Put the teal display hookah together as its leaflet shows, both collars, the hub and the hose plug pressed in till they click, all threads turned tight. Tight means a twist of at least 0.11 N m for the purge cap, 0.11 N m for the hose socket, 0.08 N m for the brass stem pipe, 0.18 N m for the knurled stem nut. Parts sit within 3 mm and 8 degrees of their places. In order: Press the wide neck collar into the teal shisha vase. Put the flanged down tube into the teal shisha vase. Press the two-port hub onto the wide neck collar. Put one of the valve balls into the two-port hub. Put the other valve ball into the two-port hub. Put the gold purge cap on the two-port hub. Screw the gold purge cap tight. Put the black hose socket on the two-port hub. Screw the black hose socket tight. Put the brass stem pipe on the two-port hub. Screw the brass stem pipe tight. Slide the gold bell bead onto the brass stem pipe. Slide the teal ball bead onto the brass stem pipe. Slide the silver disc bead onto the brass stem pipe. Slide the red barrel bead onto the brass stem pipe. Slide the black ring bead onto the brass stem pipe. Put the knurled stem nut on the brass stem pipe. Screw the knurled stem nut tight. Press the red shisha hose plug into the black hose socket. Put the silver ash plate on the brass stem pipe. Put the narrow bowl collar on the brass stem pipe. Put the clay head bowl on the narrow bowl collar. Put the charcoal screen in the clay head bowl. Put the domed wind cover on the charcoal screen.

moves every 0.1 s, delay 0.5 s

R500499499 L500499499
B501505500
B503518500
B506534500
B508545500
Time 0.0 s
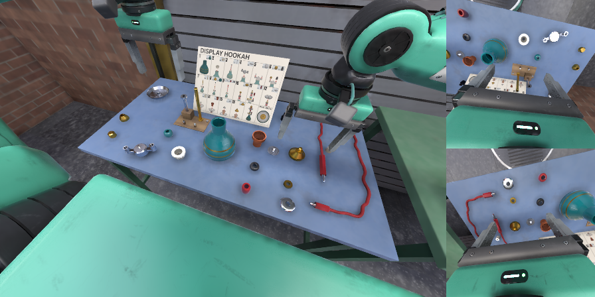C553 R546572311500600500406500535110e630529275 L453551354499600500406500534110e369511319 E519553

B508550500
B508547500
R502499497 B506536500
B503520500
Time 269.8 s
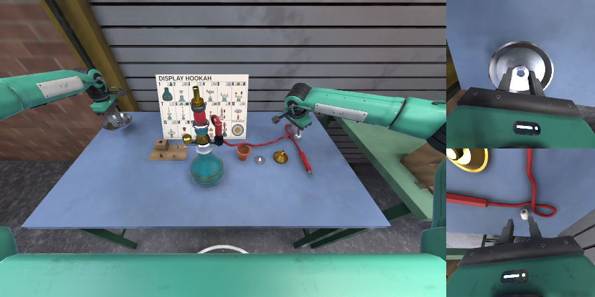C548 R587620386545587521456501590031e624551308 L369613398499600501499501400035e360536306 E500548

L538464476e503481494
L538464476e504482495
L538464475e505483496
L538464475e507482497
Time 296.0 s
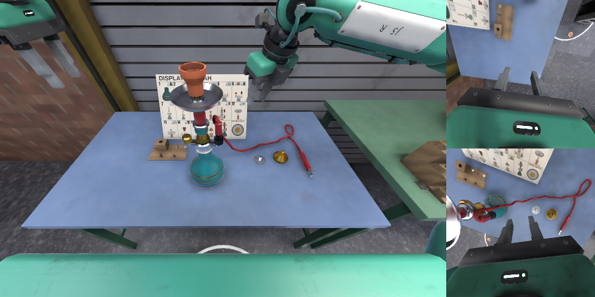C548 R521563351487597521587501549034e615524310 L405538341501600500498500400046e348512273 E500548

R515552503495500497500
R515551503495500497500
R515551503495500497500e499520504
R514551504495501497500
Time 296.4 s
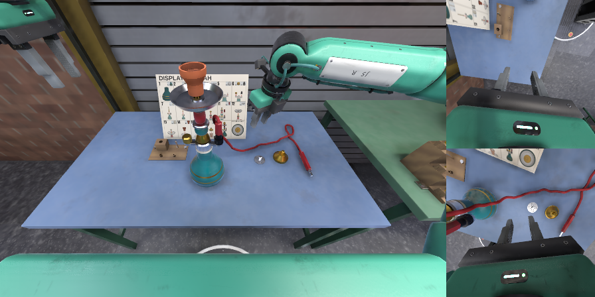C548 R527586353492599514587500549034e618534311 L405538341501600500498500400046e348512273 E500548

R511541503496500497500
R509529501498500498500
R505515500499500499500
hold
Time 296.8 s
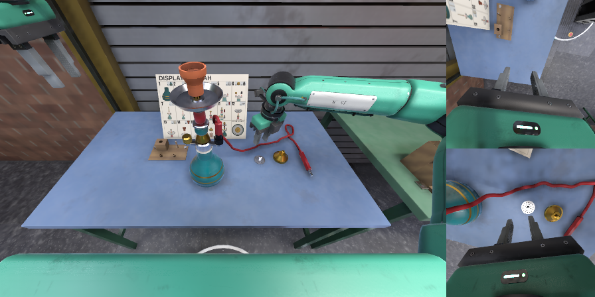C548 R533608354496600506587500549034e619544313 L405538341501600500498500400046e348512273 E500548

hold
hold
R500506500
R501513500
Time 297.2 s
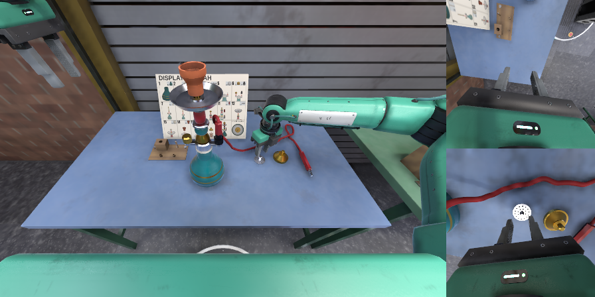C548 R538624355500600500587500549034e619550314 L405538341501600500498500400046e348512273 E500548

R501514499
R501510499
R500506499
hold
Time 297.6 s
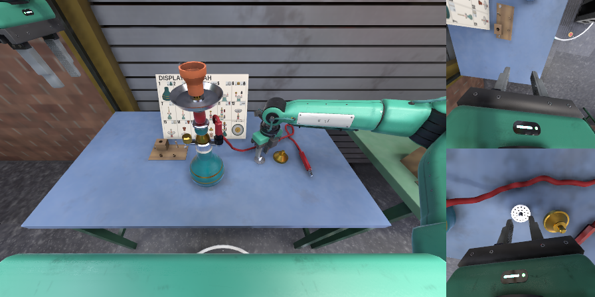C548 R538625355500600500587500549034e618550314 L405538341501600500498500400046e348512273 E500548

hold
R501499499500500500466
hold
hold
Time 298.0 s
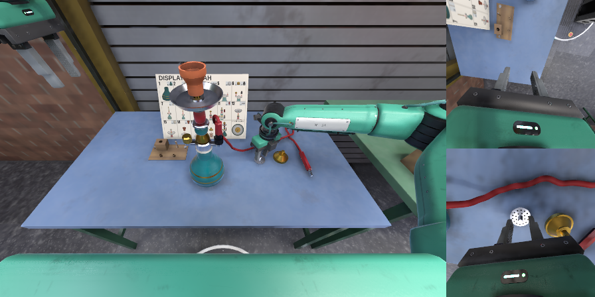C548 R538630355500600500587500549034e618553314 L405538341501600500498500400046e348512273 E500548

R500499500
R500497500
R500486499
R499473498
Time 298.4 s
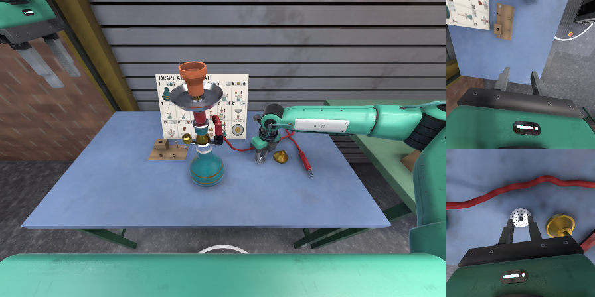C548 R538631355500600500587500549011e618553314 L405538341501600500498500400046e348512273 E500548

R496460497
R491452495e497475500
R489448495
R489447495500500500500
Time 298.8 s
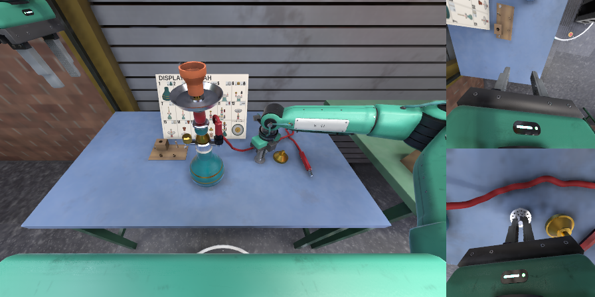C548 R538629355500600500587500549010e618552314 L405538341501600500498500400046e348512273 E500548

R489448494
R489448494
R489448495
R489448495e488474501
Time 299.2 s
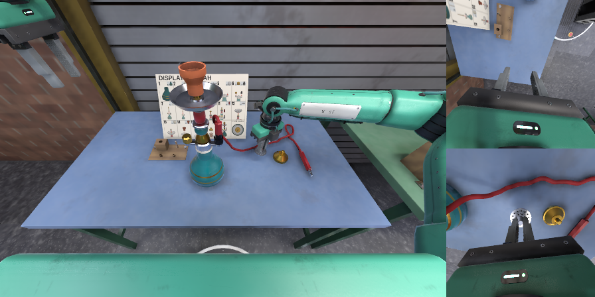C548 R535610354500600500587500548010e617543314 L405538341501600500498500400046e348512273 E500548

R489448494e487473500
R489448494e487473499
R489448494
R489447495
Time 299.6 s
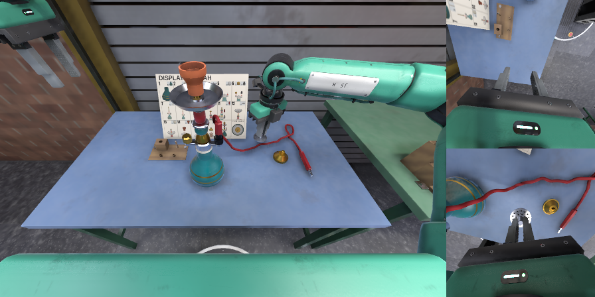C548 R530588353500600500588500548010e614533314 L405538341501600500498500400046e348512273 E500548

R489448494
R489448494
R487449494e480473497
R485450493e478464491
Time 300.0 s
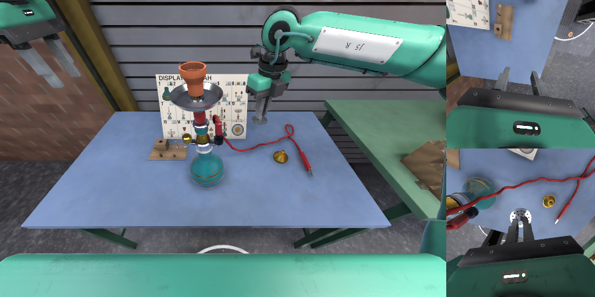C548 R525566351500600500588500548010e609521313 L405538341501600500498500400046e348512273 E500548

R481451491e474464490
R475455489500499500500e471465489
R468462486e466466490
R462471484e463473494
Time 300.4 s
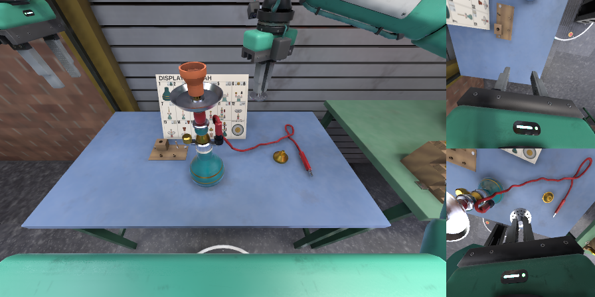C548 R519544349500600500588500548010e602511313 L405538341501600500498500400046e348512273 E500548

R458485483e463484500
R457497483
R465504486
R477506490
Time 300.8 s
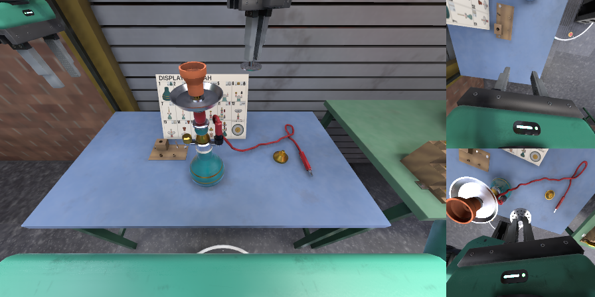C548 R508525345500600500587500549010e589495308 L405538341501600500498500400046e348512273 E500548

R490504494
hold
hold
hold
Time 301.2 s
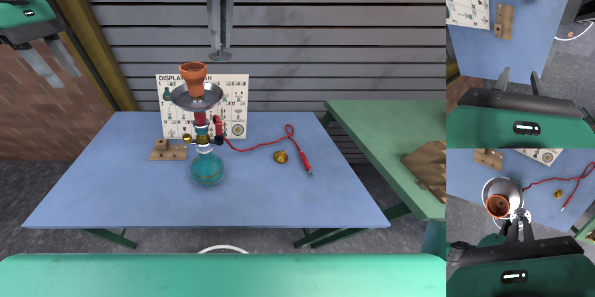C548 R491522339501600500587499549010e575489308 L405538341501600500498500400046e349512273 E500548

R491501501
R482501504
R479501505
R483502503
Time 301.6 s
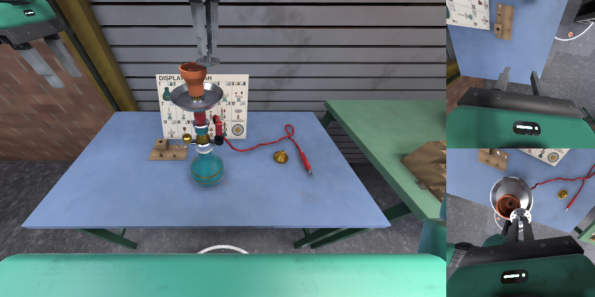C548 R488523338500600500587500549010e573489309 L405538341501600500498500400046e348512273 E500548

R492505501
R499507500
R502507499
R501507499
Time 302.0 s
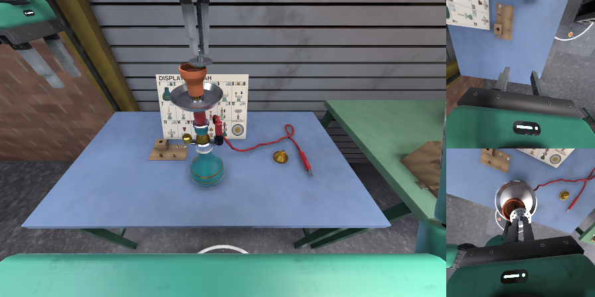C548 R482523340500600500587500549010e567490310 L405538341501600500498500400046e348512273 E500548

R501507498
R501506498
R501503499
hold
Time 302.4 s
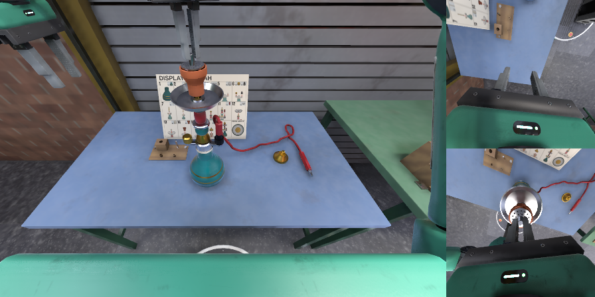C548 R479526341500600500587500549010e565491311 L405538341501600500498500400046e348512273 E500548

hold
hold
hold
hold
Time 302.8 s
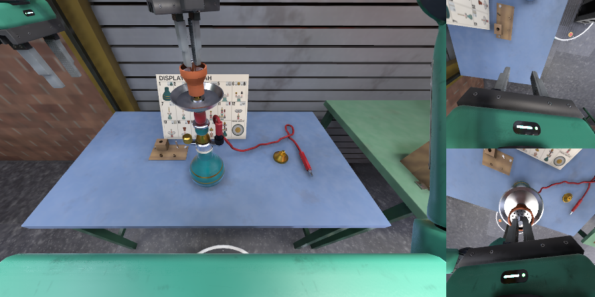C548 R479529340500600500587500549010e566492312 L405538341501600500498500400046e348512273 E500548

R502500498
hold
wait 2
R502500499500500500511
hold
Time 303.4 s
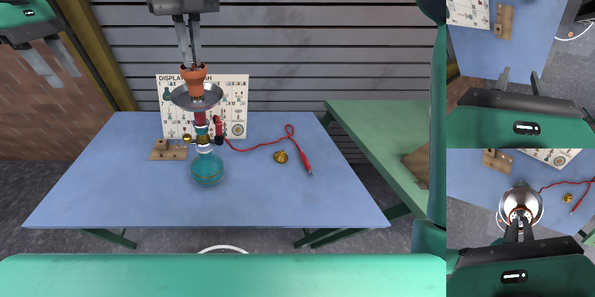C548 R479529340500600500587500549010e566492312 L405538341501600500498500400046e348512273 E500548

hold
hold
R504493499500500500516
R510484499
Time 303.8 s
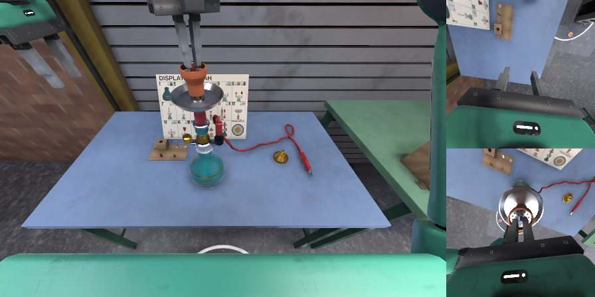C548 R480529340500600500587500549020e566492312 L405538341501600500498500400046e348512273 E500548

R524482498
R541490498e533499492
R551503500e544505493
R551515503
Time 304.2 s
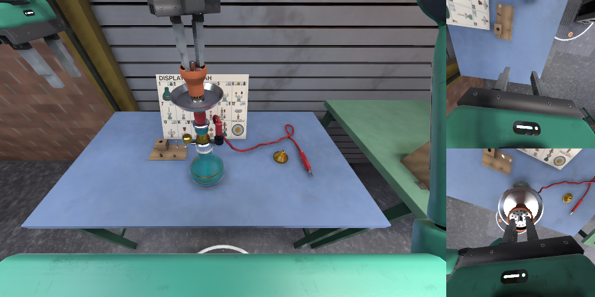C548 R480529340500600500587500549037e567492312 L405538341501600500498500400046e348512273 E500548

R545526505
R540534507
R536538507
R534540507
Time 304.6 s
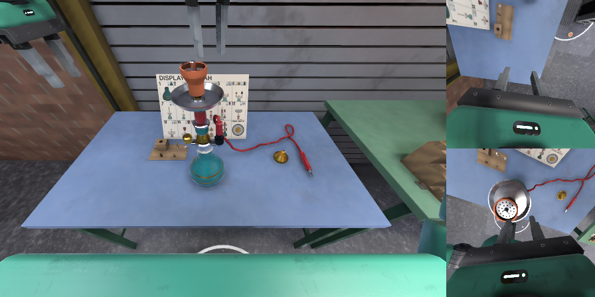C548 R495525340500600500587500549037e580491309 L405538341501600500498500400046e349512273 E500548

R532541507e529522499
R530542508500501500500
R529543509
R529544509
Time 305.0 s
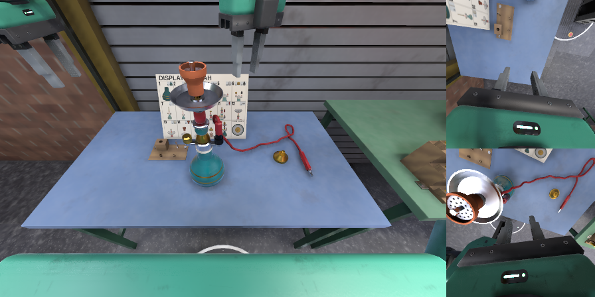C548 R512539343500600500587500549037e597500308 L405538341501600500498500400046e348512273 E500548

R529544508
R528543508e522523496
R528544508e520523496
R528544508e520524495
